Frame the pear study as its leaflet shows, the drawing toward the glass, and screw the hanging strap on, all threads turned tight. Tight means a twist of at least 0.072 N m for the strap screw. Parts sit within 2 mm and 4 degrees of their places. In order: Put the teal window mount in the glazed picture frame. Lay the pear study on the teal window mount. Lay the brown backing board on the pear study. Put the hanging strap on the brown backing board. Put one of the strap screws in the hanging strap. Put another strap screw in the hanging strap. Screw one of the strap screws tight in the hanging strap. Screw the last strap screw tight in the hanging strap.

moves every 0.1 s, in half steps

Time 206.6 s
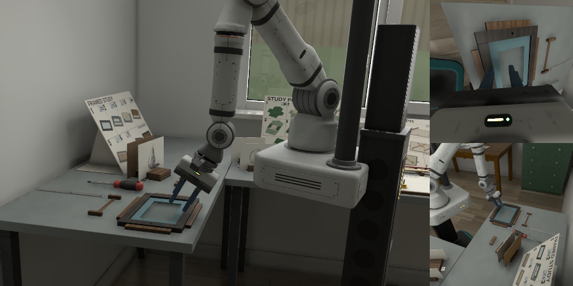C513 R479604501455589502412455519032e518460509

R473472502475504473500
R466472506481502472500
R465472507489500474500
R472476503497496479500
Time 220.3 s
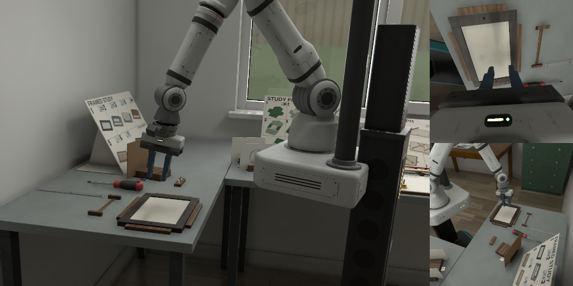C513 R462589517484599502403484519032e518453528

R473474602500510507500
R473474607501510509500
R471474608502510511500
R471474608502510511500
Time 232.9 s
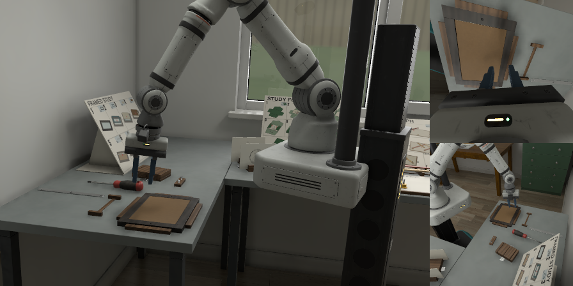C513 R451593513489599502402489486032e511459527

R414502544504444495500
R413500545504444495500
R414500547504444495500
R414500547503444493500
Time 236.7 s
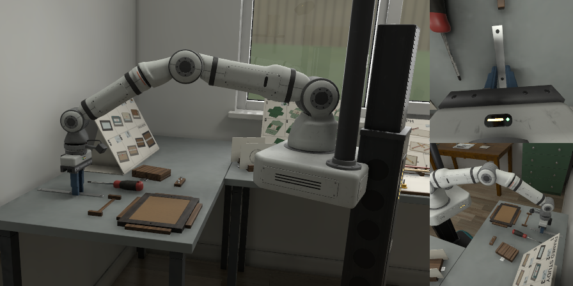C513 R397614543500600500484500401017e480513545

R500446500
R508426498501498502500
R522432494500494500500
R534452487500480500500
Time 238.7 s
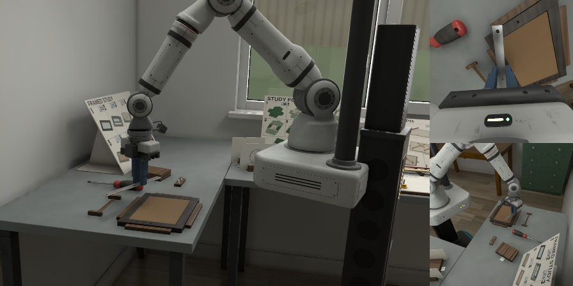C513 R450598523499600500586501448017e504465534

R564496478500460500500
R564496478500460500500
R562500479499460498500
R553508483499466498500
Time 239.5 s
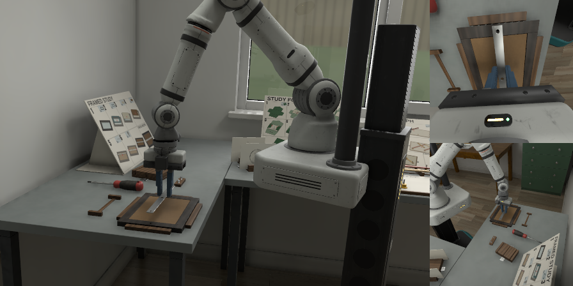C513 R468604517500600500599500485017e508462528

hold
hold
hold
R500500500
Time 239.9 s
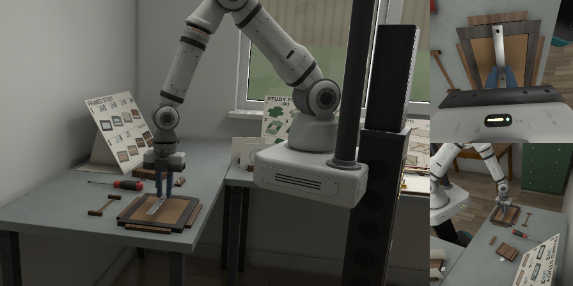C513 R468605517500600500599500484017e507463528

hold
hold
R501514502
R499526503
R499530503
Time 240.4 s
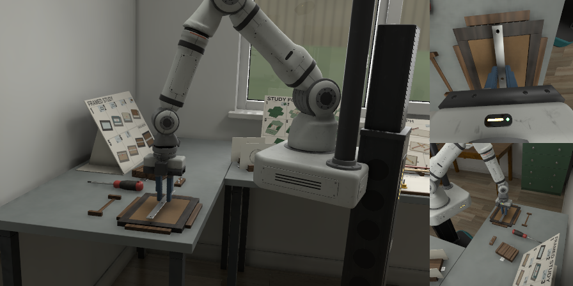C513 R468608518500600500599500484017e505465528

R498522501
R501514502
R500508500
hold
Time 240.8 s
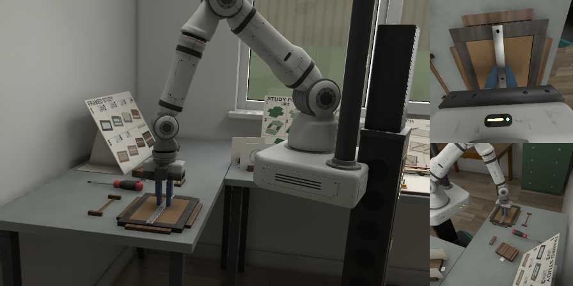C513 R467611518500600500599500484017e503467527

R502502499500500500510
R500500500500500500509
hold
R500500500
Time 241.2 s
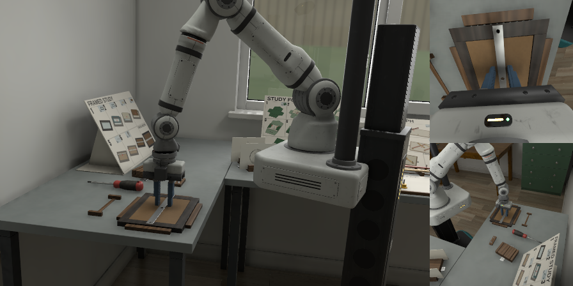C513 R467611518500600500599500484026e503467527

hold
hold
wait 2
R500478500
R500458504500498500500
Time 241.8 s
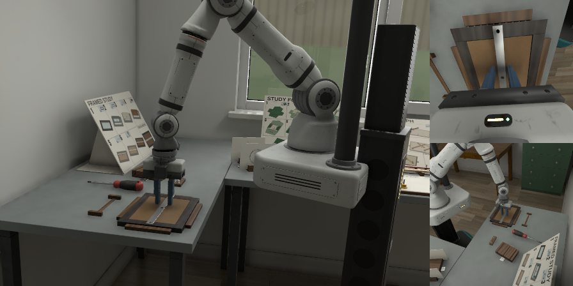C513 R467609518500600500599500484026e504466527

R504452526500492500500
R507462551500484500497
R511474577500476500500
R515484591500470500500
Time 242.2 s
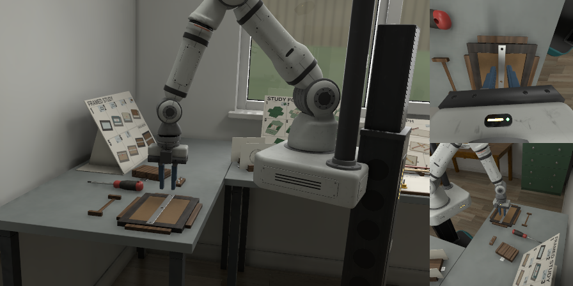C513 R469601530500600500600500498023e509459535

R516490597500468500500
R514492598500470500500
R514492598500470500500
R513492597500468500500
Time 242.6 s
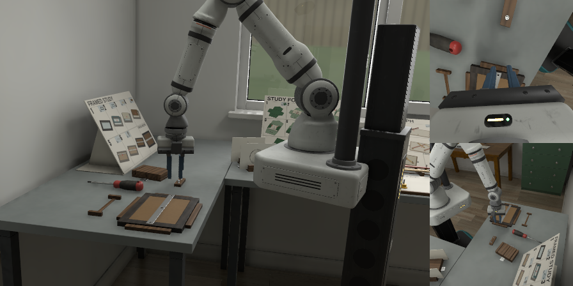C513 R473600550500600499598500520023e510456548

R512492591500470500497
R511492582502474499500
R509494562502480499500
R506496541501486502500
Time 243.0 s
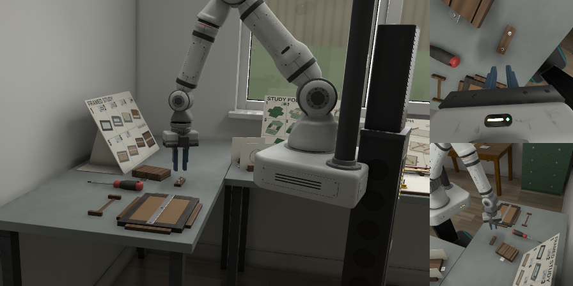C513 R475599566500600499593500537020e513455559

R503498521
hold
hold
hold
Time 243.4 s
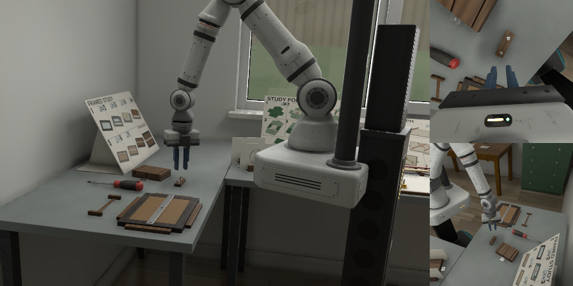C513 R475598567499600500592501538020e513455560

hold
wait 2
R494516513
R490534527
R488544530
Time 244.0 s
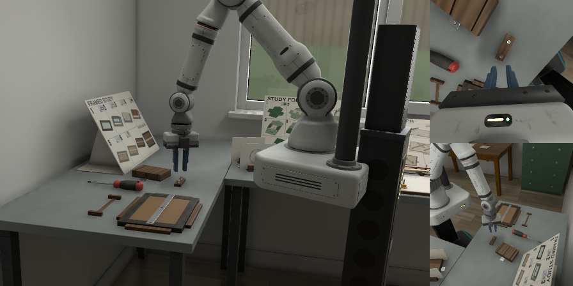C513 R474602570499600500592501538020e511458562

R491542524
R495536512
R500532504
R500520500
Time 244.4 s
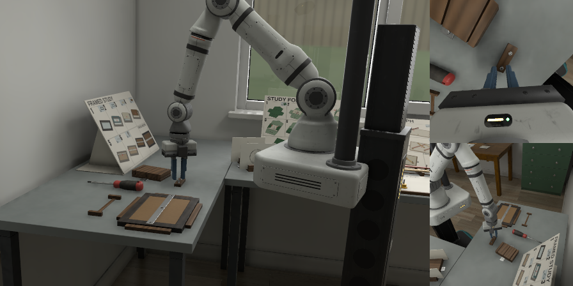C513 R473610573500600500592500538020e505464566

hold
hold
R502498499500500500480
hold
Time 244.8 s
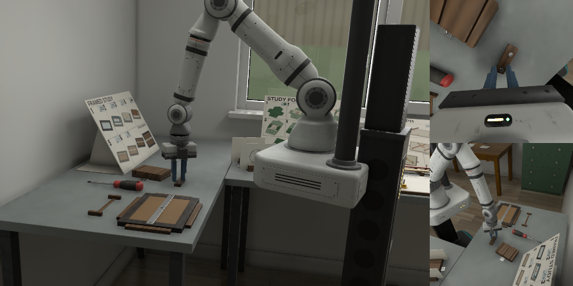C513 R473611573499600500592501538020e505465566

R500500500
hold
hold
hold
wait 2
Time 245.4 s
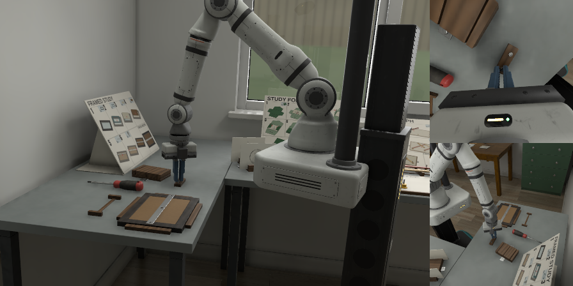C513 R473611573500600500592501538008e504465566

R500478500
R501458497500498500500
R500454484500488500500
R498464466500472500500
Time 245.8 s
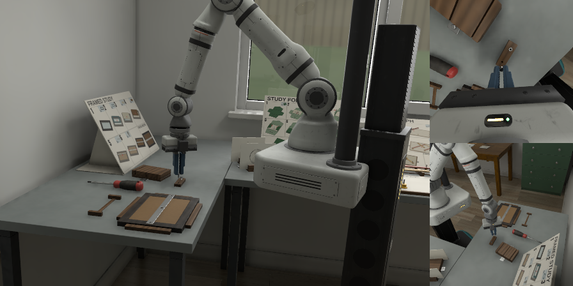C513 R473603571499600500590501544008e509460564

R496478435500446500500
R494488408500426500500
R494494392499414498500
R493494390499412498500
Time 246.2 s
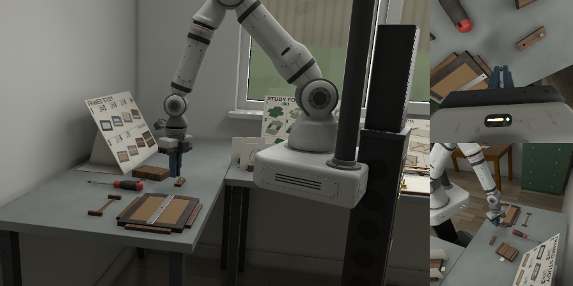C513 R472601552500600500555499584008e510457552

R495494401498418501500
R495498414498428501500
R496512446497456499500
R499526475497482499500
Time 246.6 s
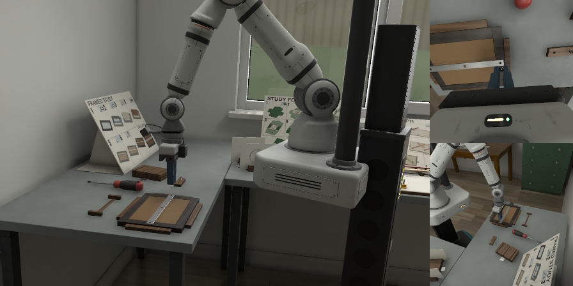C513 R471602537500600500516500599008e509458541

R499522494
hold
hold
hold
hold
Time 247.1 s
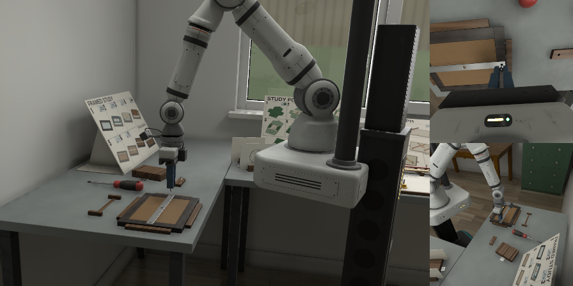C513 R470604537500600499515501599008e507460541

hold
hold
R503502501
R503508501
R503510501
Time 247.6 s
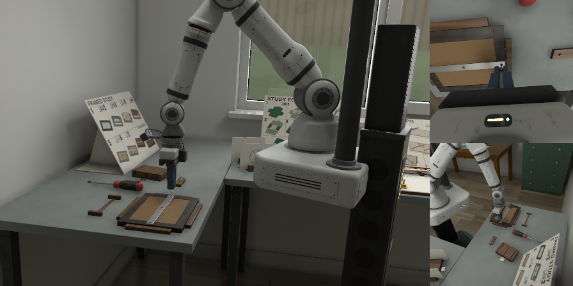C513 R471605537500600499515501599008e507460541

R501512502
R500510500
R500510500
R500508500
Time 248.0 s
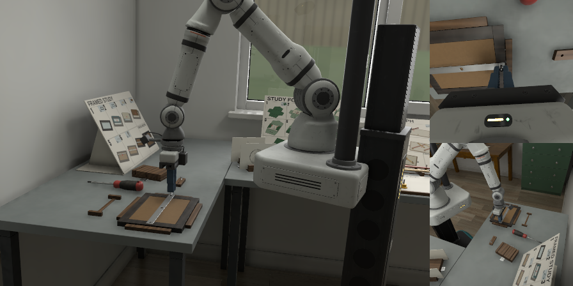C513 R471607537500600499515501599008e505462540

R500506500
R500504500
R500504500
hold
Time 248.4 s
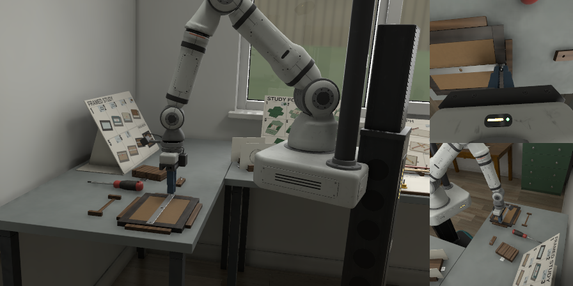C513 R471608537500600499515501599008e504463540

R500504500
R500504500
R500504500
R500504500
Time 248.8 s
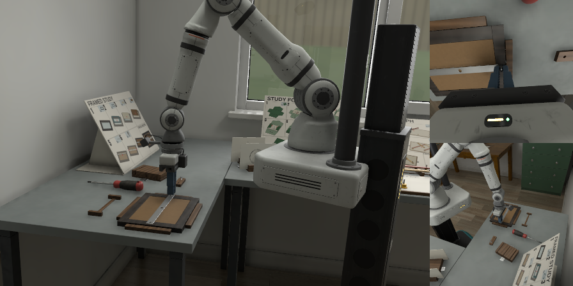C513 R471609537500600499515501599008e504464540

R500504500
R500504500
R500504500
R500500500
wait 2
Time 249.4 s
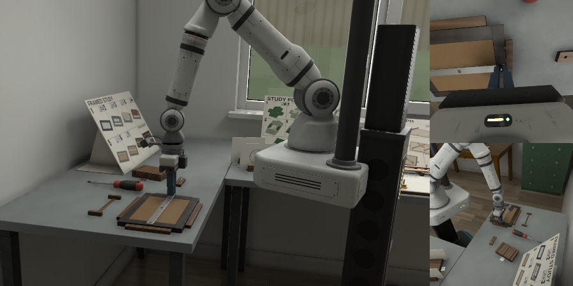C513 R471610537500600499515501599008e503464540

hold
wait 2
R500500500502550499500
R500500500502598499500
R500500500502620499500
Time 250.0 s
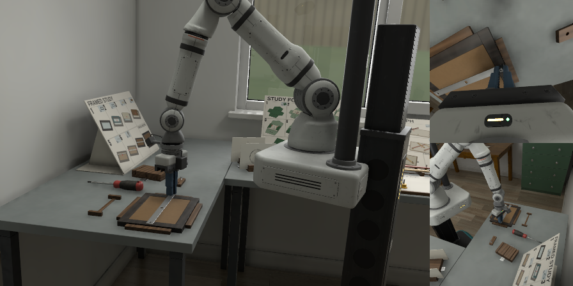C513 R471610537500600499556500583008e503464540

R500500500502622499500
R500500500502624499500
R500500500502624499500
R500500500502622499500
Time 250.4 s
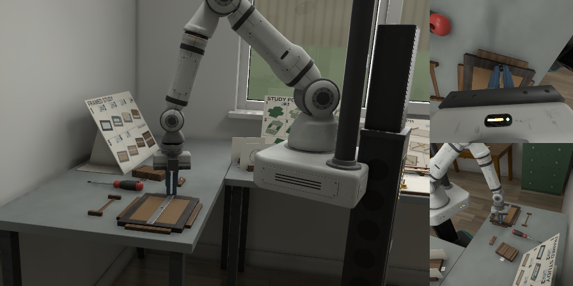C513 R471610537500600499600500508008e503464540

R500500500502622499500
R500500500502622499500
R500500500501624497500
R500500500501624497500
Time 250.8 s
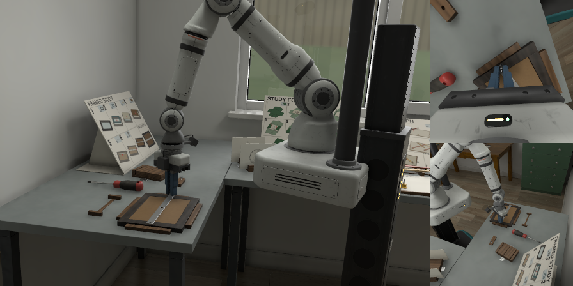C513 R471610537501600499570499428008e503464540

R500500500502624499500
R500500500502622499500
R500500500500622500500
R500500500500624500500
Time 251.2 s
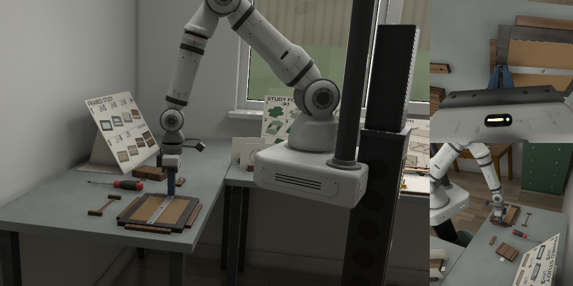C513 R471610537500600499500499400008e503464541

R500500500502624499500
R500500500502622499500
R500500500502622499500
R500500500502624499500
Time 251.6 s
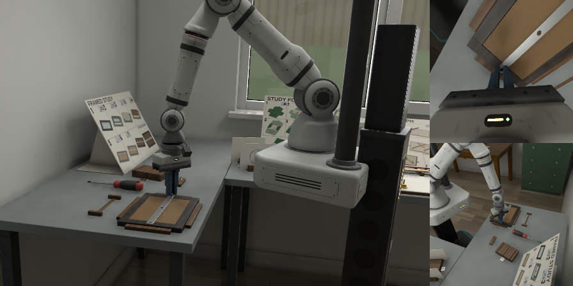C513 R471610537500600499422499437008e503464540

R500500500502624499500
R500500500500622500500
R500500500500622500500
R500500500502624499500
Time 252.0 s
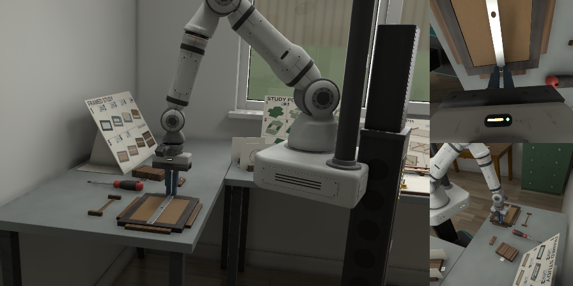C513 R471610537499600499405500531008e503464540

R500500500502624499500
R500500500502624499500
R500500500502616499510
R500500500500574500507
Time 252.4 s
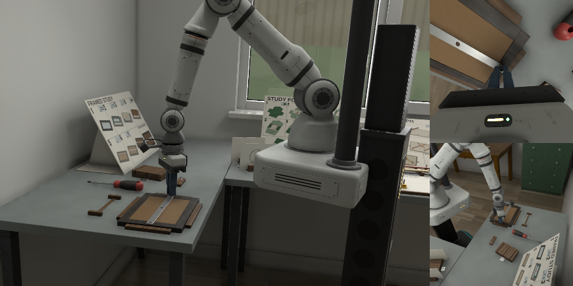C513 R471610537500600500460500591008e503464540

R500500500500528500500
hold
R500500500500500500500
hold
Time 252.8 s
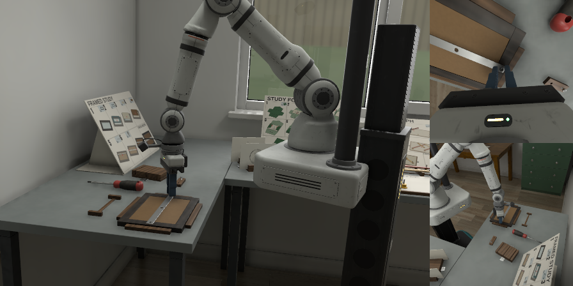C513 R471610537500600500465500594015e503464540

hold
hold
R500476500500484500500
R501456506500466500500
R503452528500448500500
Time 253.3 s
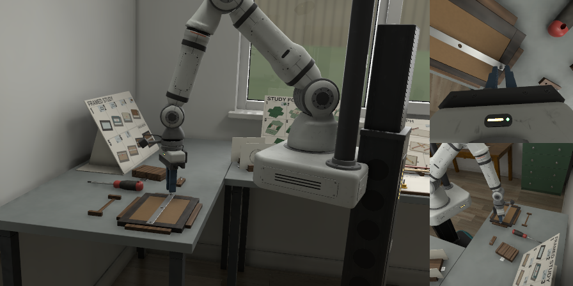C513 R471605537500600500454500589015e506461541

R504464558500438500503
R501478583498432501500
R503490596500430500500
R505494602500428500500
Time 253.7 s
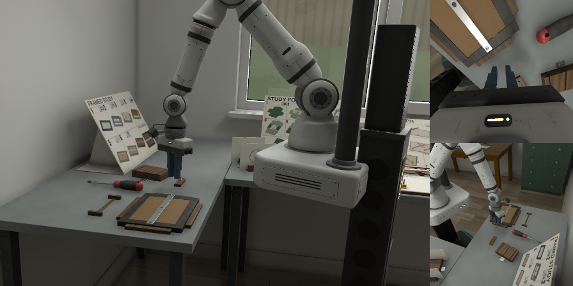C513 R472600553500600499419500558018e510457551

R505496602500428500500
R503494603501428502500
R504494600501430502500
R502494594500434500500
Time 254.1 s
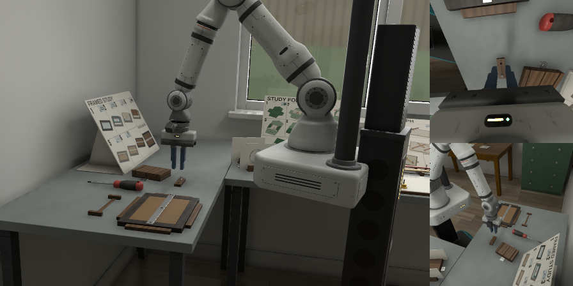C513 R473599574499600499401499511018e512457565

R503496584500440500503
R502498566500454500500
R501498544503468501500
R502498522502484499500
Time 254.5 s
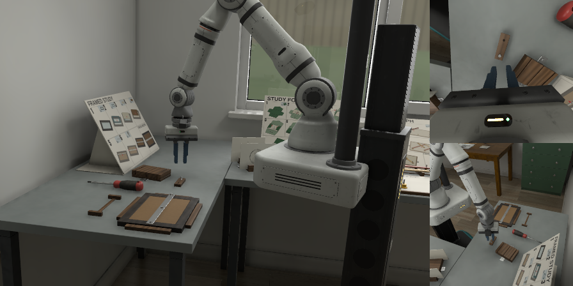C513 R473599588499600499402499479021e514458573

hold
R500500500500500500500
hold
hold
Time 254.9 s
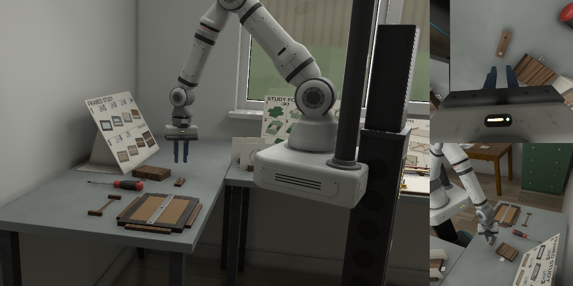C513 R473598589500600499403500474021e514458573

hold
hold
R503516486
R508532474
R510542471
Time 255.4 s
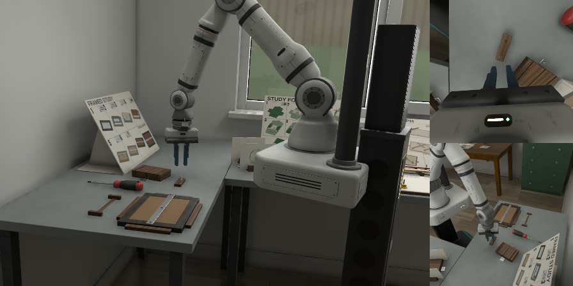C513 R474602587500600499403500474021e512459573

R509540476
R505538485
R501532495
R500520500
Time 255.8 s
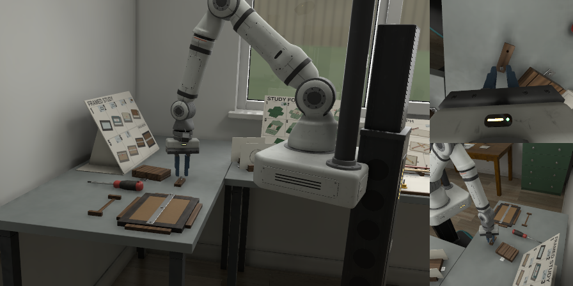C513 R475610583500600499403500474021e507464573

hold
hold
R500498500500500500479
hold
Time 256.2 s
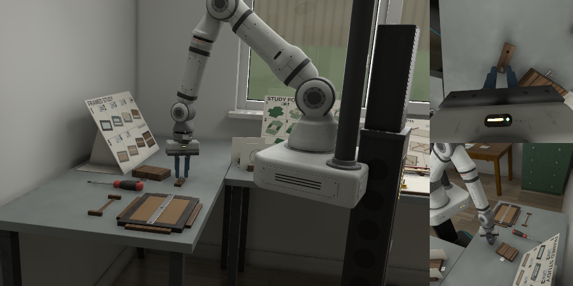C513 R475611583500600499403500474020e506465573

hold
hold
hold
hold
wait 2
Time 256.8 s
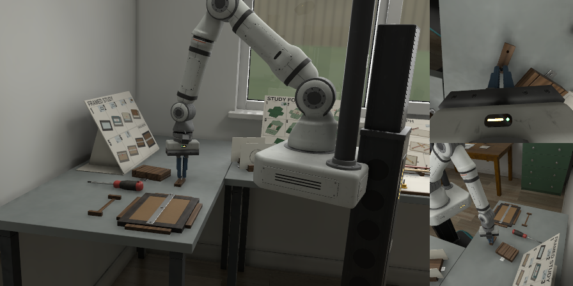C513 R475611583500600499403500474007e506465573

R500480500
R501460497500498500500
R499454487500488500500
R497464476500474500500
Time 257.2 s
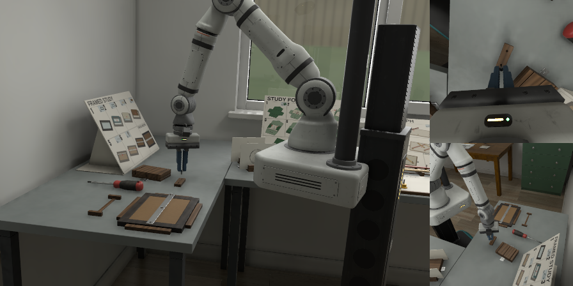C513 R475603582499600500405499469007e510460571

R495480461500448500500
R495492449500424500500
R495498440500412500500
R493498437498410501500
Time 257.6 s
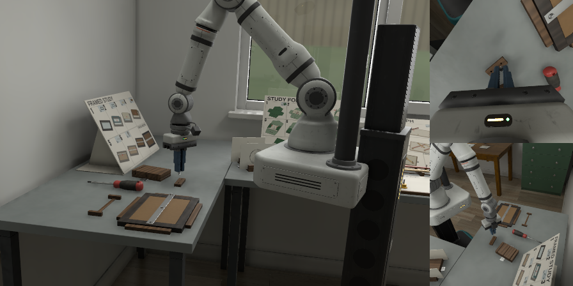C513 R473602571500600500435500424007e511458564

R492498435498410501500
R492498435500408500500
R492498435500408500500
R493498437497410499500
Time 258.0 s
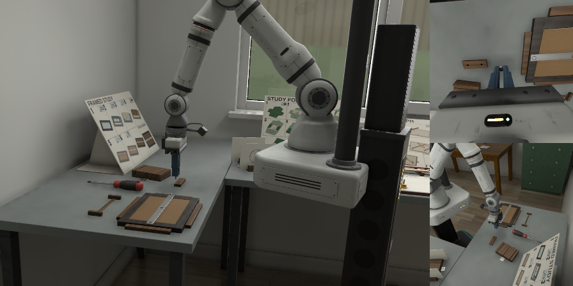C513 R472601557500600500495500400007e509458555

R494498436497410499500
R494500436500410500500
R492500435500410500500
R492498435498408501500
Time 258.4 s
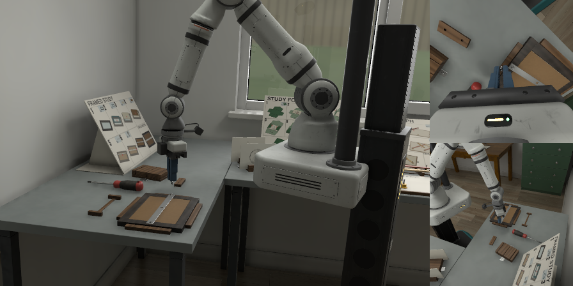C513 R470601544501600500557500418007e509458546

R492498435498408501500
R494498436498410501500
R494498436499410498500
R492498435499410498500
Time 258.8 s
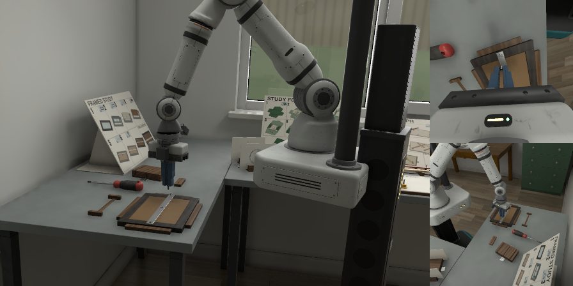C513 R468601530501600500595499470007e509459538

R492498435498410501500
R492498435498410501500
R493498437498408501500
R493500437500408500500
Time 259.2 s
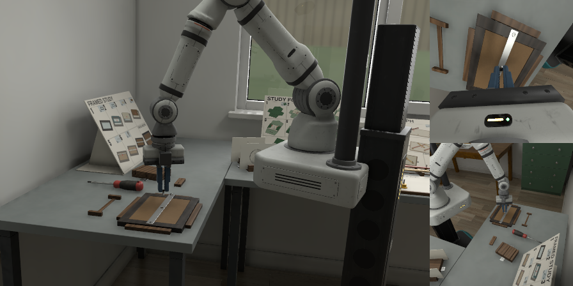C513 R467600517500600501594499535007e509460529

R492498435500410500500
R492498435497410499500
R492498435497410499500
R493500437498410501500
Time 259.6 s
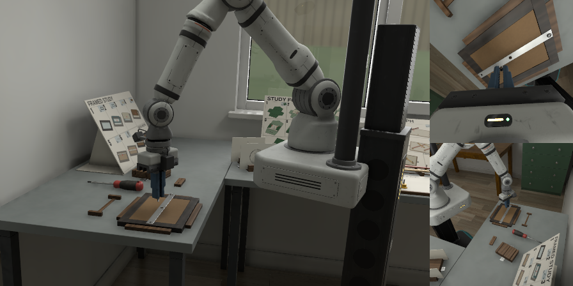C513 R465600505501600501560499580007e510462522

R492498435498408501500
R493498437500410500500
R494500443500414500500
R494504450497424499500
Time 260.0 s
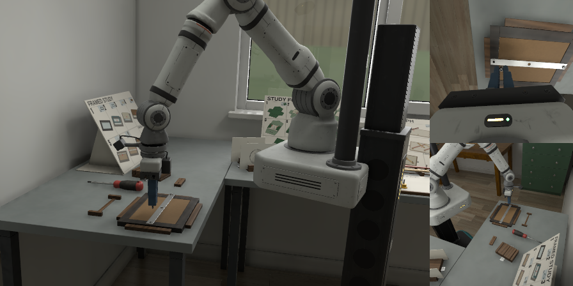C513 R463600490500600501492499600007e511465514

R497514467497452499500
R497524483500480500500
R499520494
hold
